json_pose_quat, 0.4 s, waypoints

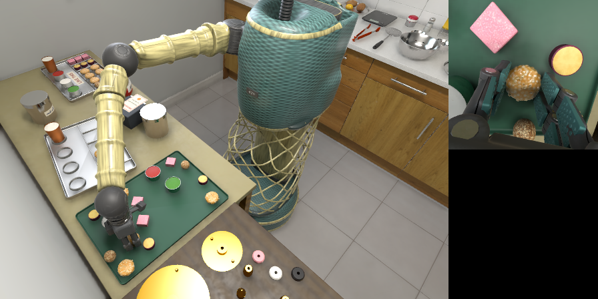R 881 44 30, 0 0 -100, 32 95 0, 46. Base. Camera 978 536 938, -50 -44 -74, -68 73 2
{"arm": {"position": [0.881, 0.044, 0.030], "rotation": [0.001, -0.162, -0.987, 0.001], "gripper": 0.046}, "base": [0.000, 0.000, 0.000]}

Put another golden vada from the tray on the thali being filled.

{"arm": {"position": [0.873, 0.016, 0.085]}}
